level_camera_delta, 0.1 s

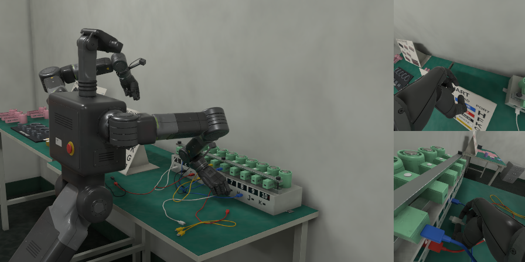R 120 754 1927, 35 91 21, 59 -4 -80, 5, tips 19 33 106, 18 60 108, 7 45 63, -11 43 56, -22 42 51. L -273 454 2361, 27 95 -11, -4 -10 -99, 13, tips 17 -27 107, 17 -67 108, 7 -43 74, -10 -40 66, -22 -40 59. Base. Camera 776, 0 25 97, 100 -1 0

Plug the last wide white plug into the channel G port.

R501502500500500500497t499501499i500497499m500500502r500499502l501499502 L500501500500500500501t500500500i500500500m500500500r500500500l500500500 B500500500
